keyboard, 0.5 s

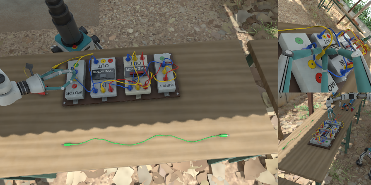R -331 777 489, 76 36 55, 63 -17 -76, 7, tips 0 -14 199, 7 4 198, -6 4 198. Base. Camera 876, -2 90 44, 100 2 0

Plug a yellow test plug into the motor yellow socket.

> x7 index -6 3 -1 middle 8 1 -3
